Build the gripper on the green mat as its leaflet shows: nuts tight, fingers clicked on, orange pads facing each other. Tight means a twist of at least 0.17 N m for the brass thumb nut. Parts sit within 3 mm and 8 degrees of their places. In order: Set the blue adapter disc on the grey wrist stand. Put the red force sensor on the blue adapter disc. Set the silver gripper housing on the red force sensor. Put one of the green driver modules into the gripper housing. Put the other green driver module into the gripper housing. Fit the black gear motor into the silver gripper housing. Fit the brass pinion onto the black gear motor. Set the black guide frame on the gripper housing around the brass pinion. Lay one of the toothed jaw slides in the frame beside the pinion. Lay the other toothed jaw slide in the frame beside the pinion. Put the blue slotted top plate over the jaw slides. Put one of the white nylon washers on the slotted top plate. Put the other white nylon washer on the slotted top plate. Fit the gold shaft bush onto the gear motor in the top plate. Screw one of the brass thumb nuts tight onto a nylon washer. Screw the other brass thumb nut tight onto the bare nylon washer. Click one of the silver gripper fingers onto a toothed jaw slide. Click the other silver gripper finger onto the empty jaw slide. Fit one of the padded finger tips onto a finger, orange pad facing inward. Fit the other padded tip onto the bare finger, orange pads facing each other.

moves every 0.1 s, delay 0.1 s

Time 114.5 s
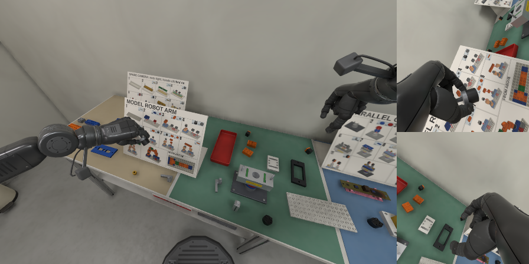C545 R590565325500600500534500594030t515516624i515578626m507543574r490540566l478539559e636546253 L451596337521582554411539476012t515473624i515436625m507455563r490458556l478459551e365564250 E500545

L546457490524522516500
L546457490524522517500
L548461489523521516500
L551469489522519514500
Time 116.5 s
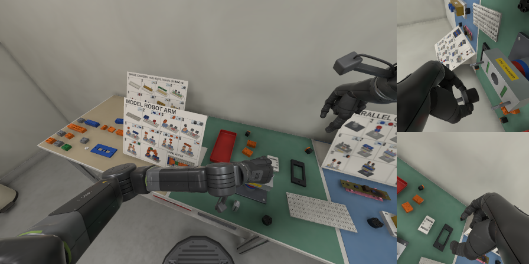C545 R589565325500600500534500594030t515516624i515578626m507543574r490540566l478539559e635546253 L553613319528554580406500533012t515473624i515436625m507455563r490458556l478459551e441605299 E500545

L508523498
L502514499
hold
L499501500
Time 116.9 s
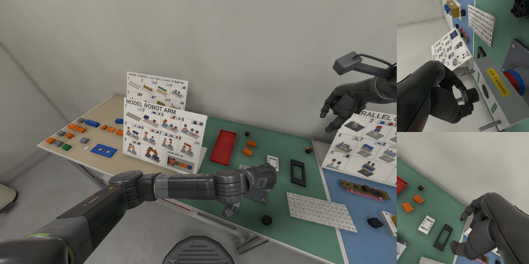C545 R589565325500600500534500594030t515516624i515578626m507543574r490540566l478539560e635545253 L557621318528554580406500533012t515473624i515436625m507455563r490458556l478459551e445609295 E500545

hold
hold
L499499499
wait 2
L498499499
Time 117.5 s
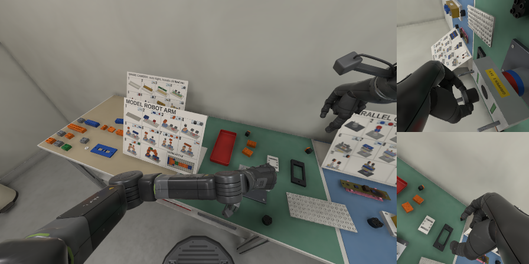C545 R589565325500600500534500594030t515516624i515578626m507543574r490540566l478539559e635546253 L557621318528554579406500533012t515473624i515436625m507455563r490458556l478459551e445609295 E500545

L498498499
hold
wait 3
L498502499
L498504499
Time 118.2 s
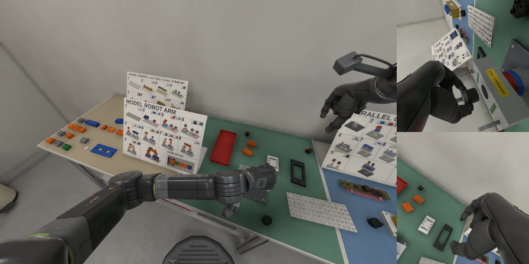C545 R589565325500600500534500594030t515516624i515578626m507543574r490540566l478539560e635546253 L557621318528554579406500533012t515473624i515436625m507455563r490458556l478459551e445609295 E500545

L498506498501500501500
L499505499
L499505499
L499505499
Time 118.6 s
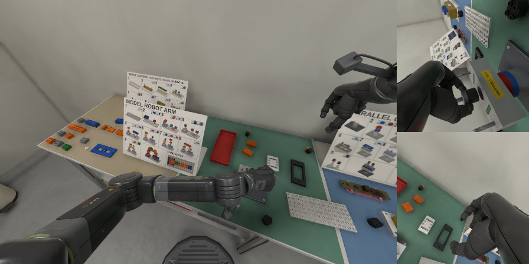C545 R589565325500600500534500594030t515516624i515578626m507543574r490540566l478539559e635546253 L557623318528553580406499533012t515473624i515436625m507455563r490458556l478459551e445610294 E500545

L498506500
L499506500
L499505500
L499505499
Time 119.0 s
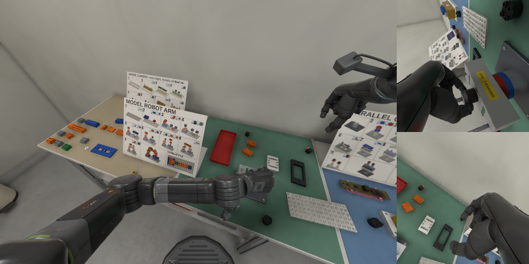C545 R589565325500600500534500594030t515516624i515578626m507543574r490540566l478539559e635546253 L557626318528553580406499533012t515473624i515436625m507455563r490458556l478459551e445611293 E500545

L499505500
L499505500
L499503500
L499501499
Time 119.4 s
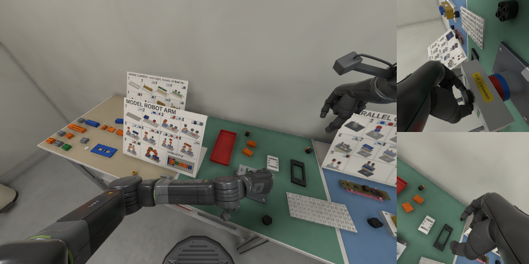C545 R589565325500600500534500594030t515516624i515578626m507543574r490540566l478539559e635546253 L557628318528553580406499533012t515473624i515436625m507455563r490458556l478459551e444612292 E500545

hold
hold
Lt501480494i503518495r499499500
Lt500491498i501507498r500499500
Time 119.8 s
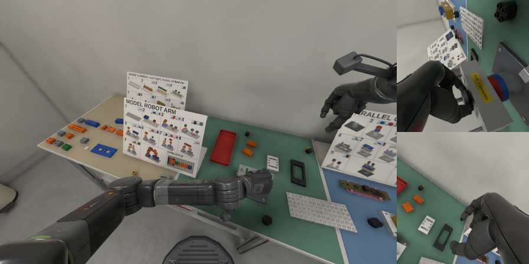C545 R589565325500600500534500594030t515516624i515578626m507543574r490540566l478539559e635546253 L557629318528553580406499533012t515473624i515436625m507455563r490458556l478459551e444613292 E500545

Lt500501500i500499500r500501500
L499499500r500501500
Lt500502500i500499500
Lt500502500i500498500
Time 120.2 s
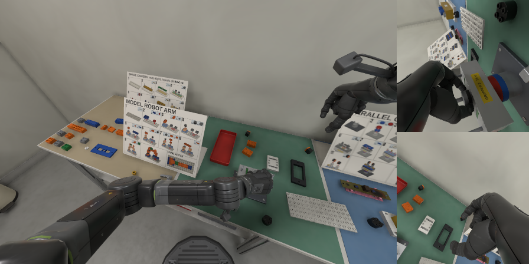C545 R589565325500600500534500594030t515516624i515578626m507543574r490540566l478539559e635546253 L557629318528553580406499534015t515475625i515434626m507455563r490458556l478459551e444612292 E500545

Lt500504500i500496500m500500501
Lt500504500i500494500m500501505r500502503l501502502
Lm500500506r500501506l501502505
Lm499500506l500501504
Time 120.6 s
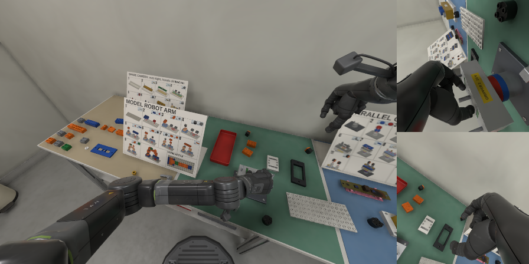C545 R589565325500600500534500594030t515516624i515578626m507543574r490540566l478539559e635546253 L557629318528553580406499534020t515478625i515429626m507456566r490460558l479460552e444612292 E500545

Rt500502500i500498500 Lm499500506r500500503l500500503
R502507503500501500500t500505500i500495500 L499490499r500500502l500500502
R505516508500502500500i500495500 L499478499m500501503r500500502
R510528513500504500500t500504500i500495500 L499463500499499500500m500500502r500500502l500500502
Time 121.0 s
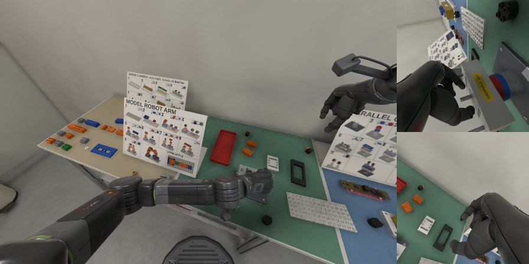C545 R590567326500600500535500594026t515518624i515575626m507543574r490540566l478539559e635546253 L557627318528553580406499534022t515479625i515427626m506456573r490460563l478461556e444612293 E500545

R513536517500506500500t500504499i500495499 L499453501498497501500r500500502
R516542520500507500500t500499500i500499500 L497445500495493501500m500500501r500500502l501500502e520475520
R517545522500507500500t500502500i500497500 L492443500491489501500r500500502e520463526
R518548523501507500500t501506499i501492499m500500498r500501498l501500498 L476451501489487500500e503457528
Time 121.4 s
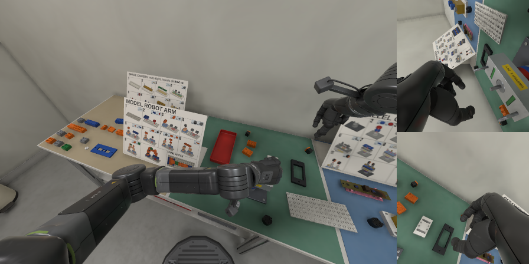C545 R596581333500600500542501591021t515521624i515571625m507543574r490540566l478539559e636549252 L556608318523557579404500528022t515479625i515427626m506457574r490460565l479461559e449605299 E500545

R518548523501507500500t500501500i500501500m500500501r500501500l501500500 L459465502489486499500l500500501e483467521
R517547522501507499500 L446477503489486497500e469486509
R516544521501507499500r500500501l500500501 L441482503489486496500
R514539518501506499500 L440484504490487496500
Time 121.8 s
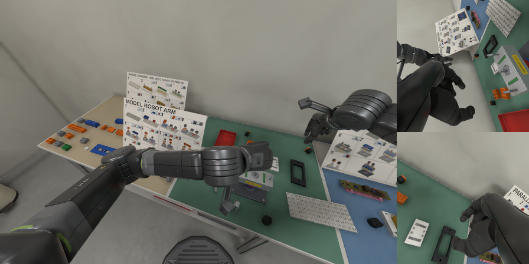C545 R603601342500600500550500586019t515523624i515571625m507543574r490541566l479539559e635552254 L539595318510568572401505509022t515479625i515427626m506457574r490460566l479461560e444593306 E500545

R512532515500505500500 L441485504490487496500
R508520509 L441485504489487496500
R503508504 L441485503489487496500
L440485503489487497500
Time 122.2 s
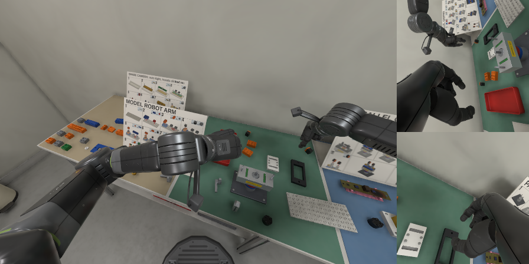C545 R608612347500600499555501584021t515522624i515572625m507543575r490540566l479539559e634554258 L516590319503578563401511491022t515479625i515427626m506457574r490460566l479461560e428593304 E500545

L440485503490487497500
L440485503490486497500
L440486503489486496500
L441486504489487496500
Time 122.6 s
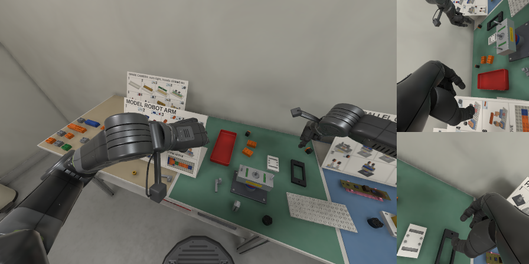C545 R608612348500600500555500584021t515522624i515572625m507543575r490540566l479539559e634554259 L493584320497586552405514472022t515479625i515427626m506457574r490460566l479461560e411591300 E500545

L440486504489487496500
L440485504489487496500
L440485504489487496500
L440485504489487496500
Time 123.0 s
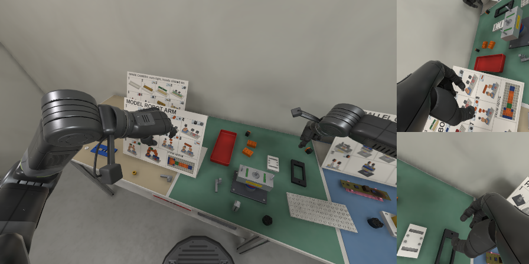C545 R608612347500600500555500584021t515522624i515572625m507543575r490540566l479539559e635554259 L470579321495592538412514454022t515479625i515427626m506457574r490460566l479461560e394587290 E500545

L440485504490487497500
L440485504490487497500e469487465
L440485504490487496500e474487466
L440486504489487496500
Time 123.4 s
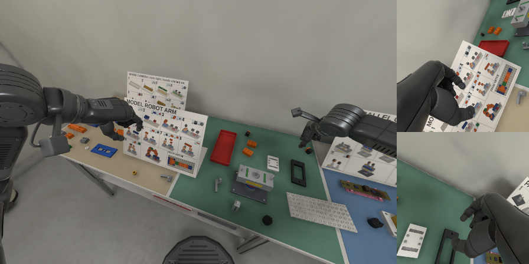C545 R608612348500600500555500584021t515522624i515572625m507543575r490540566l479539559e635555259 L447573322494597524422511438022t515479625i515427626m506457574r490460566l479461560e379582276 E500545

L441486504489487496500
L442486504490488497500
L444486503490488497500
L450488503491489497500
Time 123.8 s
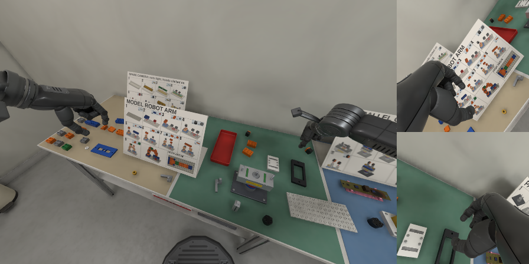C545 R608612348500600500555500584021t515522624i515572625m507543575r490540566l479539559e635554259 L424568323497600509435505425022t515479625i515427626m506457574r490460566l479461560e371576263 E500545

L459490502493491498500e490481482
L475493502496495499500e492483486
L489496500
hold
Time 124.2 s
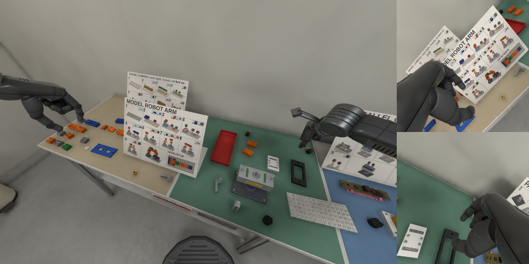C545 R608612348500600500555500583021t515522624i515572625m507543575r490540566l479539559e635554259 L411565323500600500443500418022t515479625i515427626m506457574r490460566l479461560e367569256 E500545

hold
hold
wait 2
L501500501
R499499500
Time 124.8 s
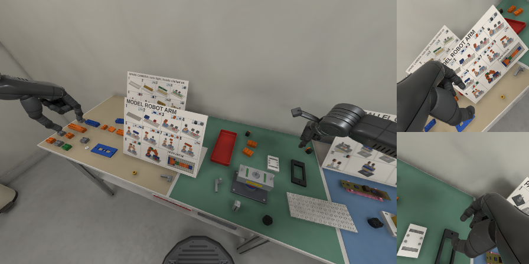C545 R608612348500600500555500584021t515522624i515572625m507543575r490540566l479539559e635554259 L410564323500600500443500418022t515479625i515427626m506457574r490460566l479461560e367568256 E500545

hold
hold
R500499500
hold
B500499498
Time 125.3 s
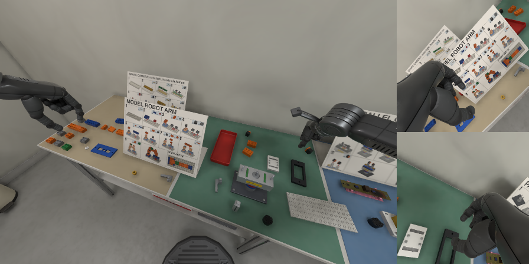C545 R608612348500600500555500583021t515522624i515572625m507543575r490540566l479539559e635554259 L411565323500600500443500418022t515479625i515427626m506457574r490460566l479461560e367569256 E500545

B500497491
B500492479
B500487466
B500483454
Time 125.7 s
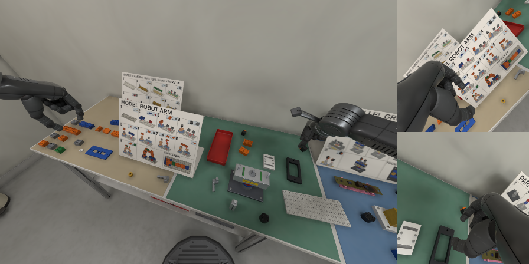C545 R608612348500600500555500583021t515522624i515572625m507543575r490540566l479539559e635554261 L411565323500600500443501418022t515479625i515427626m506457574r490460566l479461560e367569254 E500545

B499479443
B499476435
B499473429
B498471425
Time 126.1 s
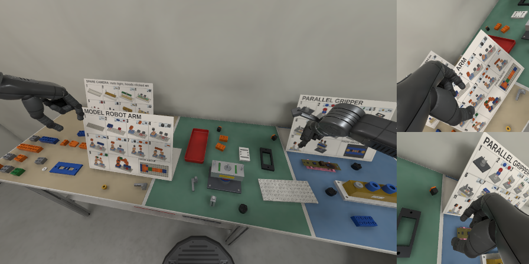C545 R608612348500600500555500583021t515522624i515572625m507543575r490540566l479539559e633554262 L411565323500600500443500418022t515479625i515427626m506457574r490460566l479461560e365569252 E500545

B498470422
B498471422
B498472424
B498474429
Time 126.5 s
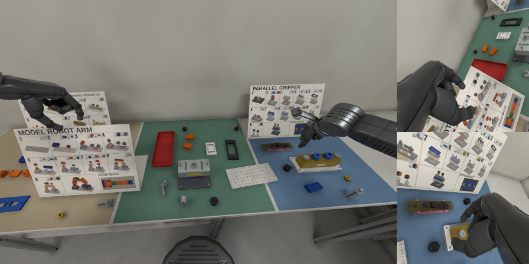C545 R608612348500600500555500583021t515522624i515572625m507543575r490540566l479539559e632554262 L411565323500600500443500418022t515479625i515427626m506457574r490460566l479461560e365569252 E500545

B499476435
B499479444
B500483453
B500487464
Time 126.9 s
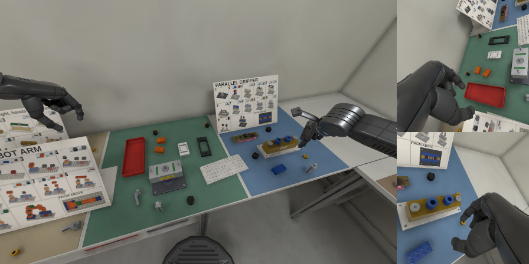C545 R608612348500600500555500584021t515522624i515572625m507543575r490540566l479539559e633554261 L411565323500600500443500418022t515479625i515427626m506457574r490460566l479461560e365569254 E500545

B500491477
hold
hold
hold
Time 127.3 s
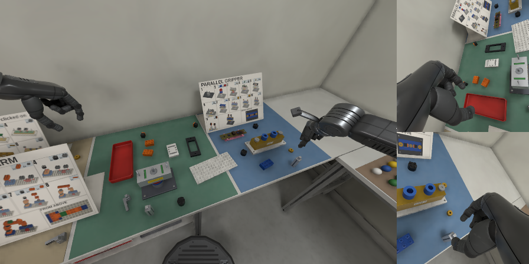C545 R608612348500600500555500584021t515522624i515572625m507543575r490540566l479539559e634554259 L410564323500600500443500418022t515479625i515427626m506457574r490460566l479461560e366569256 E500545

hold
hold
hold
R509507507
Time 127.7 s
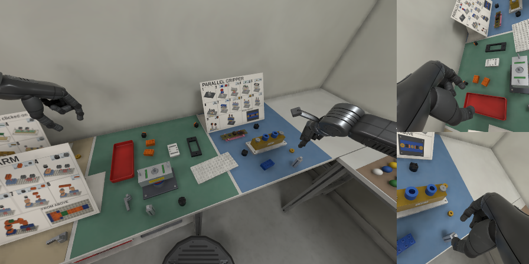C545 R608612348500600500555500584021t515522624i515572625m507543575r490540566l479539559e635554259 L411565323500600500443500418022t515479625i515427626m506457574r490460566l479461560e367569256 E500545

R517516516
R524524524
R528528528
R531530530501501500500
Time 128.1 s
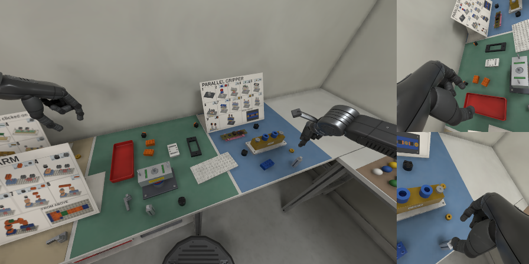C545 R615619354500600499555501583021t515522624i515572625m507543575r490540566l479539559e634556262 L411565323500600500443500418022t515479625i515427626m506457574r490460566l479461560e367569256 E500545

R532532531
R529535527
R523538522
R515537514501501499500
